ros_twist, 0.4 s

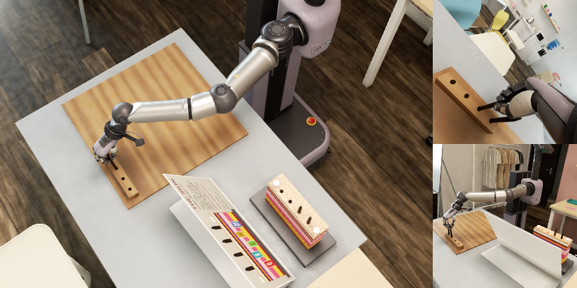R 24 -790 113, 0 0 -100, -2 -100 0, 3, tips 13 31 105, 18 47 106, 4 46 105, -11 41 102. Base. Camera 794 -878 1576, -37 24 -90, 58 81 -2

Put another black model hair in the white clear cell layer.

twist: {linear: {x: 0.011, y: 0.018, z: 0.096}, angular: {x: 0.00, y: 0.00, z: 0.00}}
gripper: {position: 0.000}
thumb: {thumb_x: 0.000, thumb_y: 0.005, thumb_z: -0.002}
index: {index_x: -0.001, index_y: -0.006, index_z: -0.001}
middle: {middle_x: 0.000, middle_y: 0.000, middle_z: 0.000}
ring: {ring_x: 0.000, ring_y: 0.000, ring_z: 0.000}
cmd_vel: {linear: {x: 0.000, y: 0.000}, angular: {z: 0.000}}
